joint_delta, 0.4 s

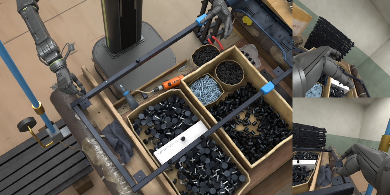R joints 107 133 -109 125 93 -19 20, 368 -493 269, 64 34 -68, 74 -49 45, 12, tips 13 21 104, 13 55 105, 6 37 55, -8 35 49, -18 34 45. L joints 56 40 -46 137 23 -65 134, 489 17 421, 36 -92 -16, -93 -36 -2, 81, tips 13 10 103, 18 -89 104, 3 -89 105, -11 -90 102, -24 -88 86. Torso joints 688. Camera 954 -660 1590, -30 25 -92, 58 82 3

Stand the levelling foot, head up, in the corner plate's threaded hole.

R502498470496490523493488t501506499i501493498m500500500r500500501l500500500
